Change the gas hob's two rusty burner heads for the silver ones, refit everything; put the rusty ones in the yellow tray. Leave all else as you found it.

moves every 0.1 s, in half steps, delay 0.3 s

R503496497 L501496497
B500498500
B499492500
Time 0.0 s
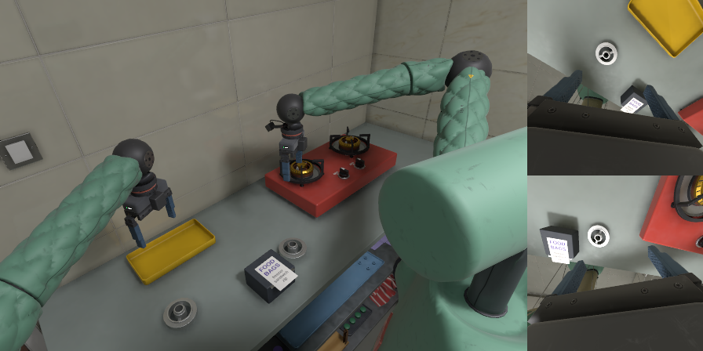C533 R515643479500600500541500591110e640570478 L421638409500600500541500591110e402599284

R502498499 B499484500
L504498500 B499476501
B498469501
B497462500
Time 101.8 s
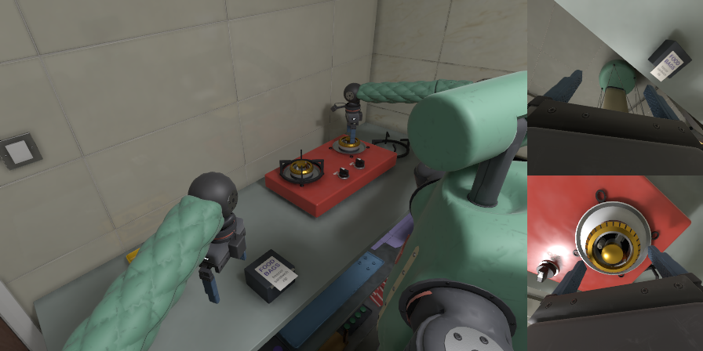C533 R594677604501600500510500600104e687605521 L472638367500600500540500592110e434603248

R587506551
R583512550
R583518550
R580520547
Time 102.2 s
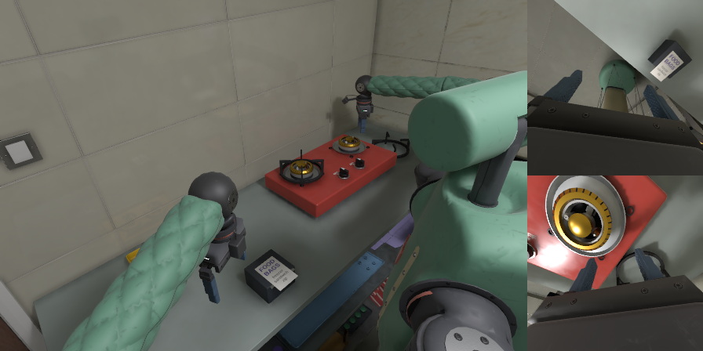C533 R610674615500600499510501600068e690604519 L472638367500600500540500592110e434603248

R580522547502498499500
R582524548
R580524549
R574524545
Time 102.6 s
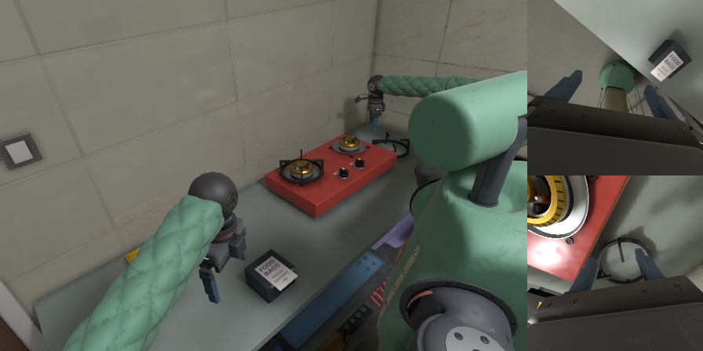C533 R627679626500600499509501600068e691605518 L472638367500600500540500592110e434603248

R568524539
R556522530e479522518
R543522523
R526520514
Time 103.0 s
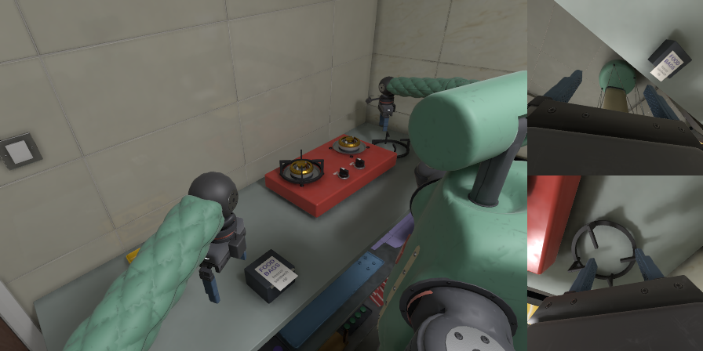C533 R644685637500600499509501600068e689606520 L472638367500600500540500592110e434603248

R515514505
R507508502
hold
hold
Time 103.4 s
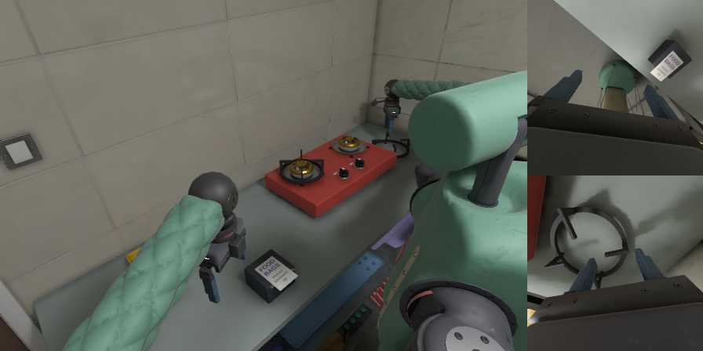C533 R651690641500600499509501600068e686609522 L472638367500600500540500592110e434603248

hold
R501520497501500502500
R502544499
R502546499
R501538497
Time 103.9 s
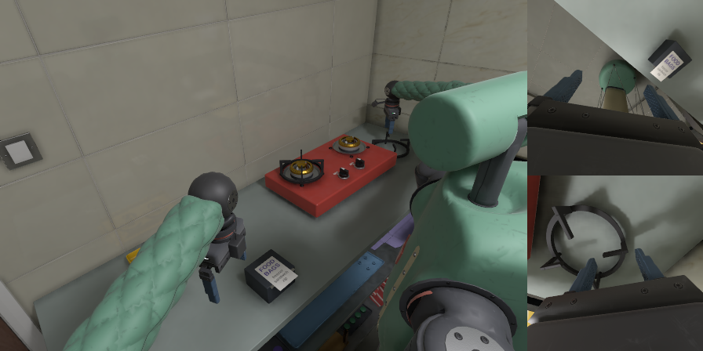C533 R652691642501600500509500600068e686609523 L472638367500600500540500592110e434603248

R501518497
hold
hold
R501496497500500500460
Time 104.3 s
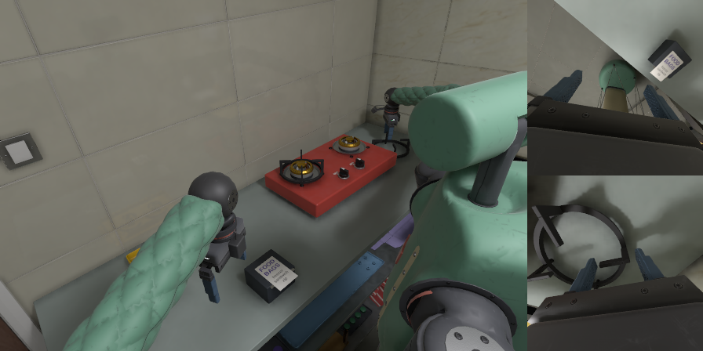C533 R652701642500600500509500600068e684611524 L472638367500600500540500592110e434603248

R501498497500500500460
R501498497500500500460
R501496497500500500460
R501496497500500500490
